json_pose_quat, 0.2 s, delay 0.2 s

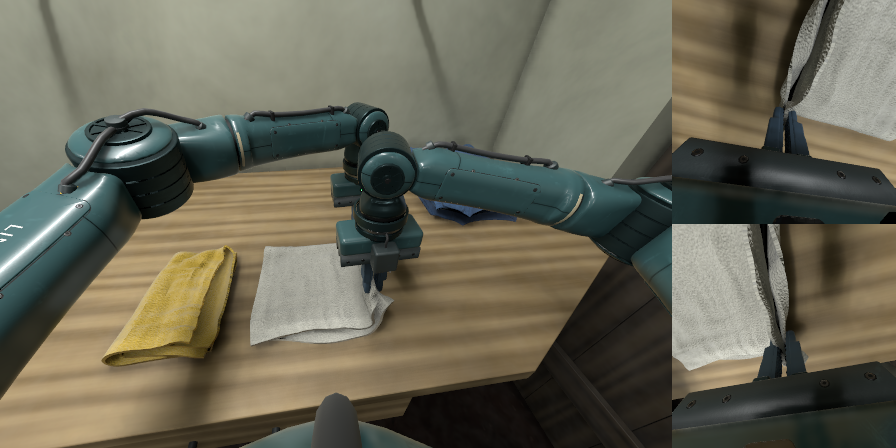R 382 -59 849, 0 -2 -100, 14 -99 2, 7. L 526 -50 848, 0 -3 -100, -14 99 -3, 5. Base. Head 0 38. Camera 116 0 1181, 79 0 -62, 0 -100 0
{"right": {"position": [0.382, -0.059, 0.849], "rotation": [0.010, 0.997, 0.072, 0.002], "gripper": 0.007}, "left": {"position": [0.526, -0.050, 0.848], "rotation": [0.003, 0.071, -0.997, 0.014], "gripper": 0.005}, "base": [0.000, 0.000, 0.000], "head": [0.002, 0.663]}

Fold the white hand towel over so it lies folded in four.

{"right": {"position": [0.376, -0.019, 0.882], "rotation": [0.055, 0.996, 0.072, 0.002]}, "left": {"position": [0.522, -0.009, 0.883], "rotation": [0.000, 0.069, -0.995, 0.067], "gripper": 0.000}}
